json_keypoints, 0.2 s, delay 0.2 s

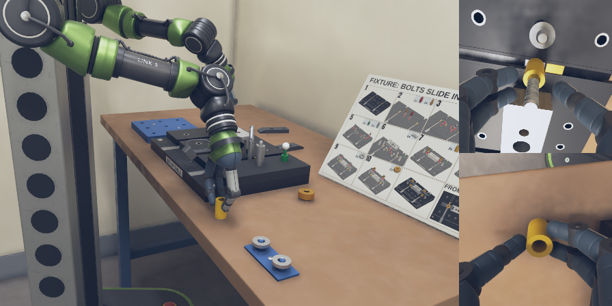R 291 -240 36, 1 0 -100, -41 91 0, 18, tips 0 -16 143, 12 19 145, -12 18 145. L 287 171 113, -2 -3 -100, 87 49 -3, 34, tips 0 26 145, 12 -25 146, -12 -25 147. Base. Camera 250 -1009 413, 6 94 -33, 100 -5 5
{"right": {"points": [290.2, -240.3, 156.0, 298.7, -257.7, 36.1, 283.1, -223.3, 35.9], "thumb": [0.0, -16.3, 143.1], "index": [11.5, 18.8, 145.2], "middle": [-11.5, 18.4, 145.4]}, "left": {"points": [289.6, 174.6, 232.8, 310.5, 184.3, 112.1, 263.7, 158.2, 113.8], "thumb": [0.0, 25.6, 145.3], "index": [11.5, -24.7, 146.3], "middle": [-11.5, -25.4, 146.9]}, "base": [0.0, 0.0, 0.000]}

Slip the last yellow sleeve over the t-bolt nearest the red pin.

{"right": {"points": [290.9, -240.7, 155.9, 301.9, -263.5, 36.0, 281.4, -218.4, 35.8], "thumb": [0.0, -24.3, 145.5], "index": [11.5, 22.1, 146.7], "middle": [-11.5, 22.9, 147.0]}, "left": {"points": [289.6, 174.6, 232.7, 310.4, 184.2, 111.9, 263.6, 158.2, 113.7], "thumb": [0.0, 25.4, 145.3], "index": [11.5, -24.8, 146.2], "middle": [-11.5, -25.6, 146.9]}, "base": [-0.1, 0.0, 0.000]}
